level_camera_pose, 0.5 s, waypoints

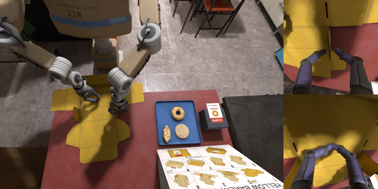R -249 783 269, 22 97 -12, 97 -20 15, 0, tips 0 -2 143, 0 7 145. L -100 752 187, -14 98 -16, 98 15 10, 21, tips 0 19 146, 0 -19 146. Base. Camera 800, 4 93 37, 100 -5 0
R438696317522597488597480515000t500500500i500500500 L475688297486598484598515510021t500500500i500500500 B500500500

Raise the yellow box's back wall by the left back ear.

R437698317521597488597481515000t500518490i500466478 L475688297486598484598515510013t500495500i500505500
